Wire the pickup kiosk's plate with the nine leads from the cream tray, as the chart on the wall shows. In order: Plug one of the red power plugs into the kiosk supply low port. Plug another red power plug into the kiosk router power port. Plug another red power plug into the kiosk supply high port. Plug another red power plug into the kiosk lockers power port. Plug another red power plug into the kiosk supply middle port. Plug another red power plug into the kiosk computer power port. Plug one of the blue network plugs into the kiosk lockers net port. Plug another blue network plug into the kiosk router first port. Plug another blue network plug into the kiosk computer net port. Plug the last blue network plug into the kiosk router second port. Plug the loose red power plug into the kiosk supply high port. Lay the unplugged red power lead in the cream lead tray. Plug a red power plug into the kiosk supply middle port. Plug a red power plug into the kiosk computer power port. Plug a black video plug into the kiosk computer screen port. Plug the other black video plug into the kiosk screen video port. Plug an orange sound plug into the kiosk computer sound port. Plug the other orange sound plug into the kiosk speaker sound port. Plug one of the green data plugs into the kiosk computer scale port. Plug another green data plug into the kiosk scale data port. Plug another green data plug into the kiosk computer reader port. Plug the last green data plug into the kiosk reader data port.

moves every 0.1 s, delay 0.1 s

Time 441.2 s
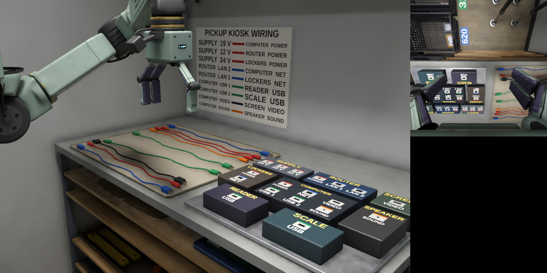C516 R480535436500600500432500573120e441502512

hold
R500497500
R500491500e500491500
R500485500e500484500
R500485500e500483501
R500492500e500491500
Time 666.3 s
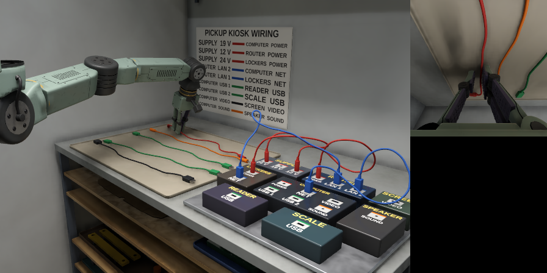C516 R471589603476593527425500433015e422529523

R501478492499496499505
R502482490499493499500
R503485488498489499508
R504489486497485498500
R505491484497482497504
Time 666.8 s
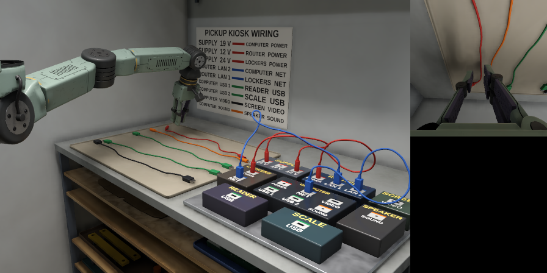C516 R472579599475594523433500426023e422524522

R505493484498481497500
R505494484498481497505
R505494483498481496500
R504494484498481496505
R504494484498482496500
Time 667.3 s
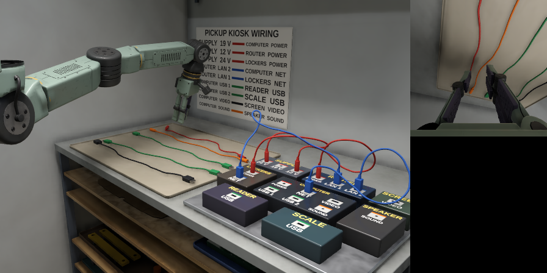C516 R475575590475596511461500408031e426523520

R505494484499482496505
R505494485499481496500
R505494484499481496505
R505494484499482496500
R504494484500482496504
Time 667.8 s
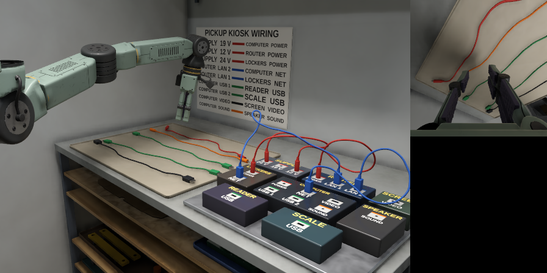C516 R477572582481598501495500400043e422520521

R505493484500481496500
R505494485500481496503
R507495485500481496500
R508496485500481497500
R511497485500481498500
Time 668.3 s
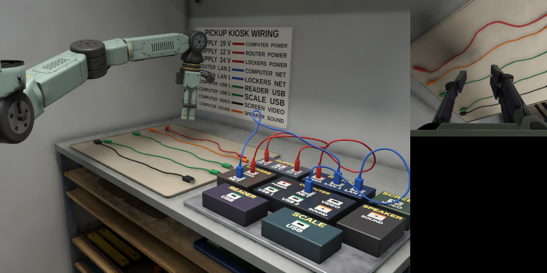C516 R480569574488599497529501404050e415518523

R513499486500481499504
R514500486500481499500
R514501486500481499500
R514501487500481500500
R515501486500481500500
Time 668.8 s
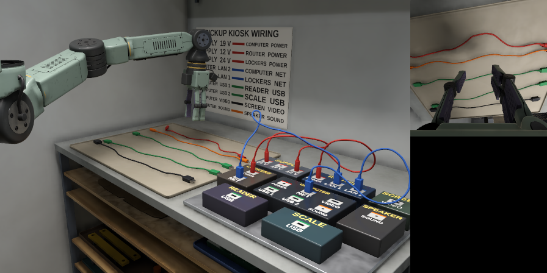C516 R487568566492600494561500421054e415517523

R515500486500481500500
R514500487500481499504
R514500487500481499500
R515501487501482500505
R515501486501481500500
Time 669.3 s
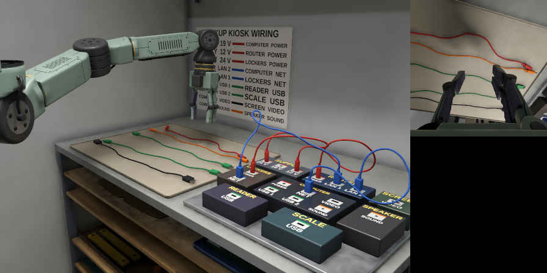C516 R495568559495600492585500447058e418517522

R515500486500481500500
R514500487500481499500
R515500487500481499500
R515501486500481500500
R515500486500480500504
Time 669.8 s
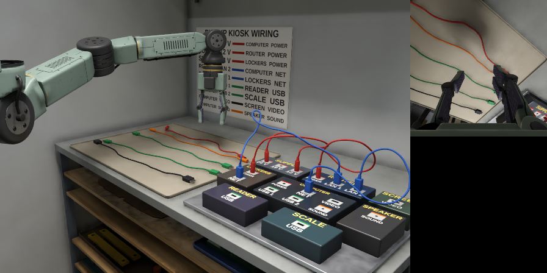C516 R503569552498600492598500479060e421516520

R514501487501481500500
R514500487501481500505
R515501486500481500500
R515501486500481500500
R516503486500481500500
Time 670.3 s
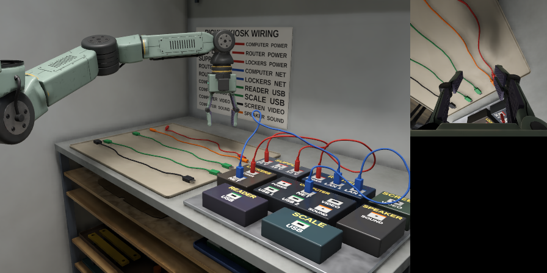C516 R511569545501600493599500514065e425515518

R517505486500481500500
R518509487500481500500
R518512487500483500500
R512509491500489500500
hold
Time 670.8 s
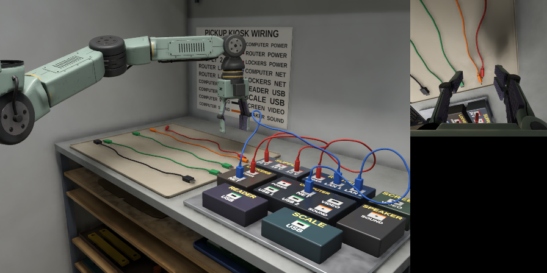C516 R520572538503600493588501547065e431516516

R500500500
hold
R501501500500499499500
R505505497500496500500
R510509494500492500500
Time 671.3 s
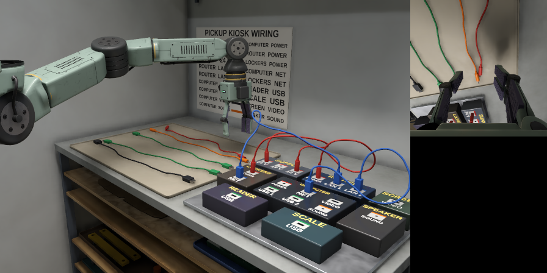C516 R521573537504600494586500551065e432516516

R509508495501494500500
R504503498
hold
hold
R500505500499501500490
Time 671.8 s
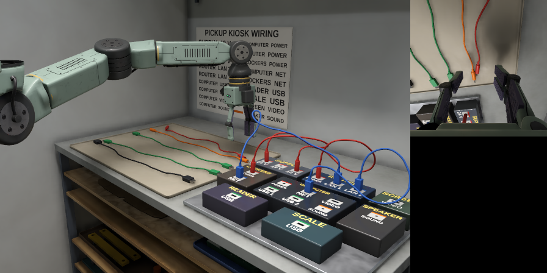C516 R524576535504600495582500557065e434517515

R500510500499503500474
R500514499500505500500
R501515499500506500465
R501516499500506500500
R501515499500505500475
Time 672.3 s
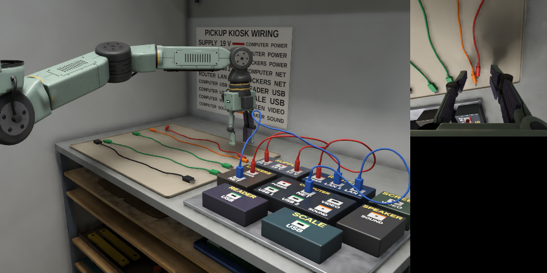C516 R524581535503600494586500552044e435520515

R500514499500504500500
R500512500500503500500
R500510500
R500508500
R502506501
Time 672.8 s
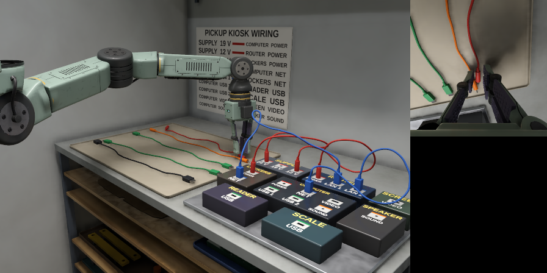C516 R524588535503600494589500546019e435523516

R503504502
R505502502
R506501503
R506500503
R505501503
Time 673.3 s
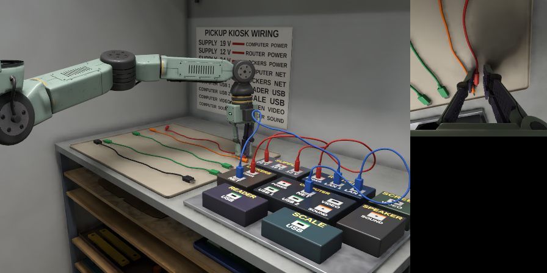C516 R526590536503600493589501546019e438525515

R503503501
R501505500
R500507500
R500508500
hold
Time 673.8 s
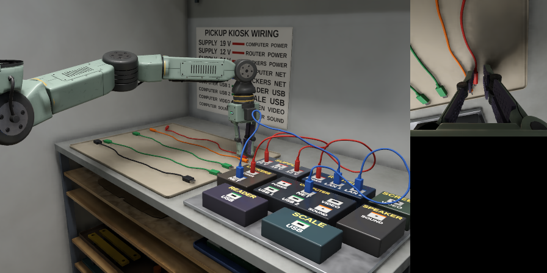C516 R527590536503600493589501546019e439525514

R502508501500500499488
R502507501
hold
hold
hold
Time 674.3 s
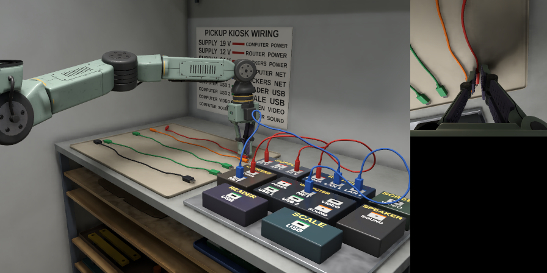C516 R527589536503600493589500546005e439525514

hold
R500503500
R500498500500500500516
R500493500
R500488499500500500528
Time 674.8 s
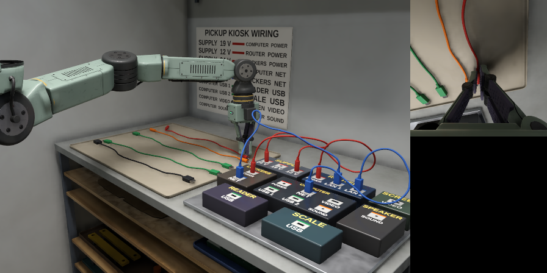C516 R527589536503600493589500546005e439525514

R499485497
R499486496500500500523
R499491497
hold
hold
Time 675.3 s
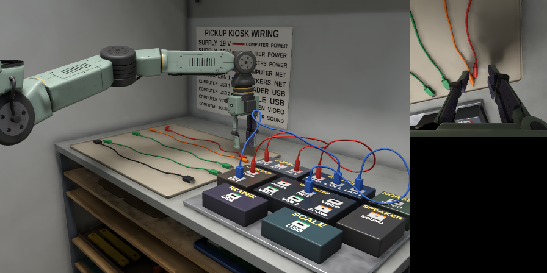C516 R527583535503600493589500546041e438522514

hold
hold
R498505500500502500486
R496509500500503500479
R495512501500503500500
R497511501
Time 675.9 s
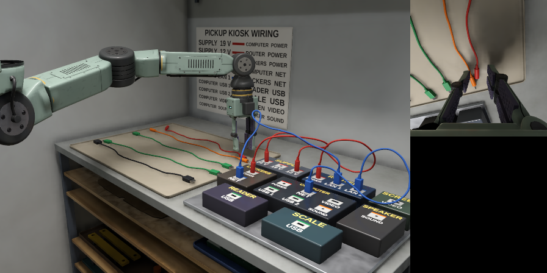C516 R526585535503600493590500543032e437522515

R499510500
R500509500
R501508500
R502506501
R504503502
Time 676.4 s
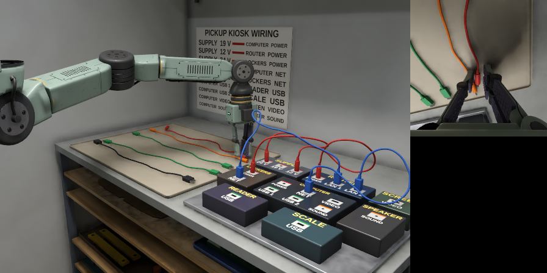C516 R525590535503600493590500543020e436525515

R506501503
R505501502
R503501501501500500500
R501502500
R500503500
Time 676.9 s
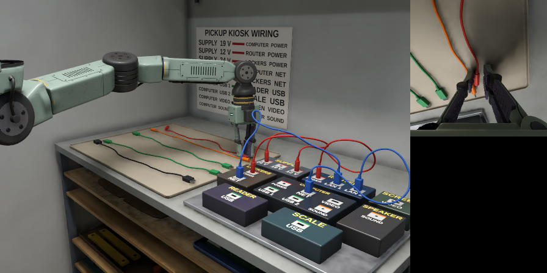C516 R527591536503600494591500542020e439526514

R500503500
R500502500
R500502500500500500488
hold
hold
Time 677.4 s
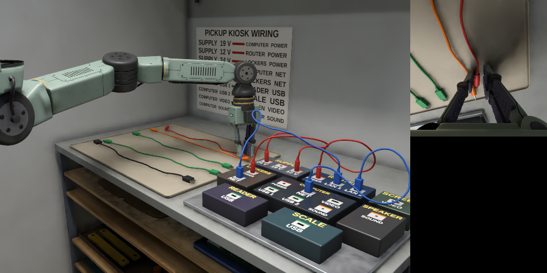C516 R527591536503600494591500542017e439526514

hold
hold
hold
hold
hold
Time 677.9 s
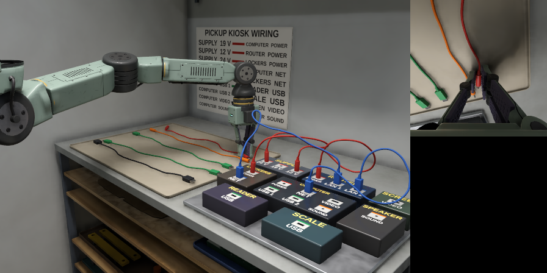C516 R527591536503600494591500542011e439526514

R500493501501502500500
R500484501502504501500
R499477500504506502500
R497476498506508502500
R496480495507511502500
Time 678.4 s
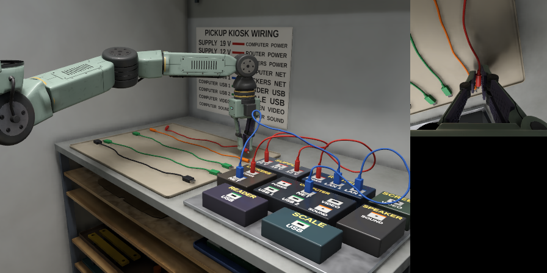C516 R527585536501600498593500536011e439523513

R496483493508513503500
R496485489509515503500
R495488488509515502500
R494489487510516501500
R495489488510516501500
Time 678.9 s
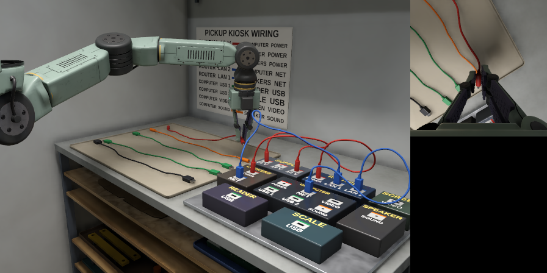C516 R524576531499599514599500512011e436514513

R496490486510517500500
R495490487510516500500e487494505
R495489487509516499500e486501508
R496490487509516499500e485505509
R497490486510516498500e486502507
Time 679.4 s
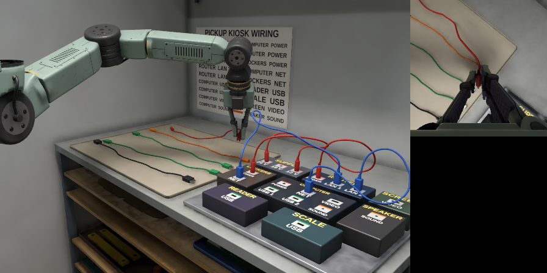C516 R522571524506595532598500481011e429508514

R497491485510516497500e486505508
R498492484509516496500e486503507
R500495482509516496500e487499505
R501497480509517496500
R502498478508516495500e490504505
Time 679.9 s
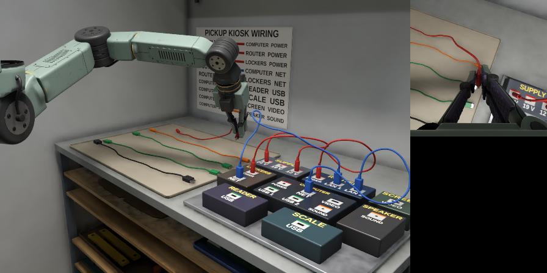C516 R521567515524587544588500453011e422509518

R503499478508516494500e491513508
R503500478508517494500e491511507
R503499478508517493500
R503499477507516492500
R503499477506516492500
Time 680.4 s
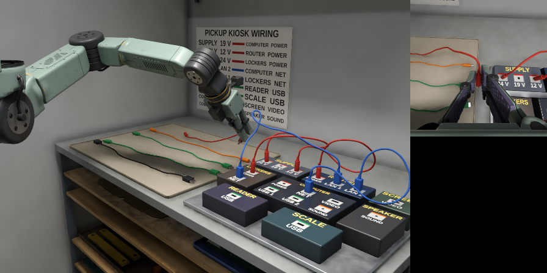C516 R523566503547576546570500428011e417512521

R503500477506516492500
R504500477506517492500
R505500479505517491500
R508500482504517491500
R512501486504516491500
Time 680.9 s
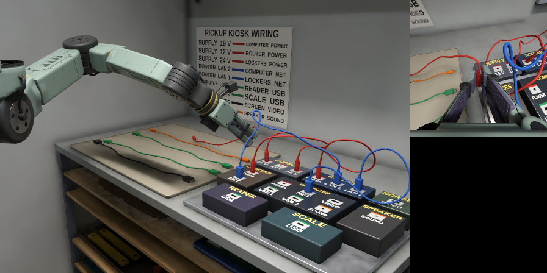C516 R525566492570562536546500411011e411515523

R518503490503516490500
R521504494503517490500
R523504497502517490500e491523506
R524505497502517489500e493524505
R524504498501516489500
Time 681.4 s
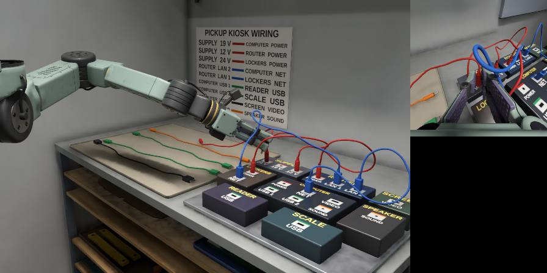C516 R536567488587547515517500401011e407525526

R522504498500515490500
R518504499500513492500e499527503
R514503499500510494500e499527501
R508502500499505496500e499518500
Re500507500
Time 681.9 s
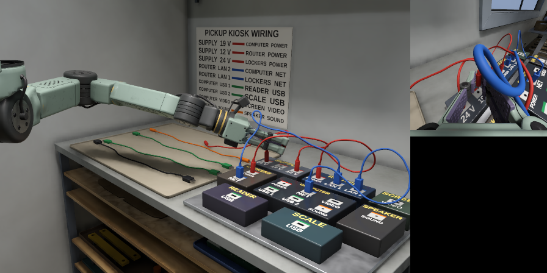C516 R545569487594533494494500400011e406539527

R500499500
R500500500
hold
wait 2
R501501500
hold
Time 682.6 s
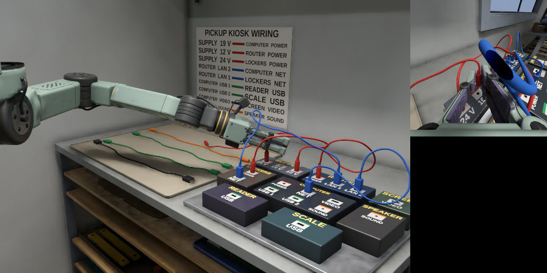C516 R546569487594532494494499400011e406540527

hold
R500499500501500500500
hold
R500503500e499509500
R500509501e496523500
R500512501500500499500e496528499
